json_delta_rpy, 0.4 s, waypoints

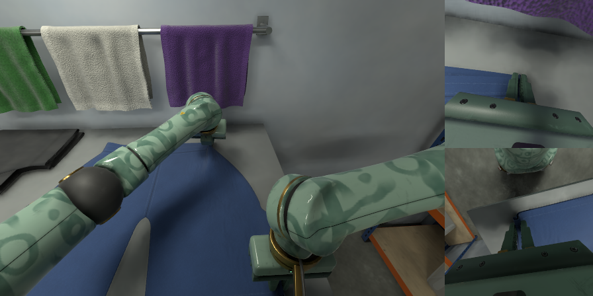R 363 -77 846, 1 0 -100, -14 99 0, 10. L 778 101 844, 57 4 -82, 6 -100 -1, 6. Base. Head 5 38. Camera 210 7 1257, 78 7 -62, 9 -100 0

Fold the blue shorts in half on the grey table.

{"right": {"position": {"x": -2.9, "y": 24.3, "z": 39.7}, "rotation": {"roll": 2.5, "pitch": 0.3, "yaw": 0.0}, "grip": 0.05}, "left": {"position": {"x": -2.0, "y": 7.0, "z": 22.8}, "rotation": {"roll": -0.1, "pitch": 0.0, "yaw": 0.1}, "grip": 0.00}, "base": {"forward": 0.0, "left": -0.2, "turn_left": 0.0}, "head": {"pan": 0.1, "tilt": 0.0}}
